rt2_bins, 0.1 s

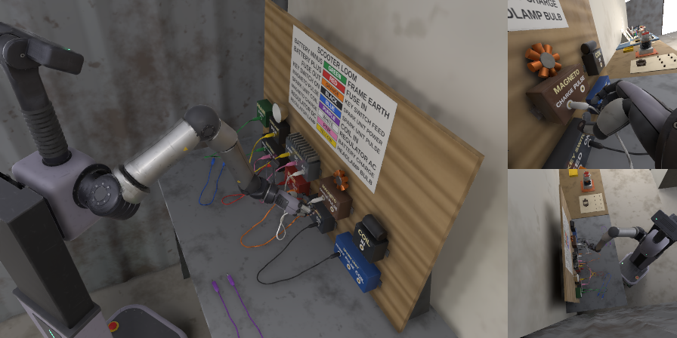R 485 -511 191, 75 -53 -38, -58 -82 0, 11, tips 15 23 91, 14 56 92, 5 37 66, -8 34 58. Base. Camera -340 -833 1062, 64 41 -65, 54 -84 0

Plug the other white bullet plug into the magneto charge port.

0 128 128 128 128 128 128 223 128 128 128 128 128 128 127 128 129 128 128 128 128 128 128
